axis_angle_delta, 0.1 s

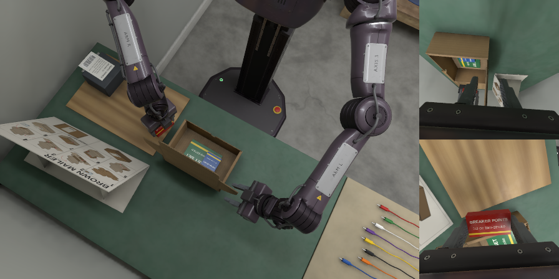R 509 -139 915, 0 0 -100, -96 28 0, 74. L 596 185 956, 0 -71 -71, 100 0 0, 40. Base. Camera 773 167 1974, -27 -13 -95, -51 86 3

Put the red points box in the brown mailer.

right position: 0.0 5.5 -0.2; rotation: 0.03 0.01 1.00 6.9; gripper: 7.2
left position: 0.0 0.0 0.0
base: 0.0 0.0 0.0
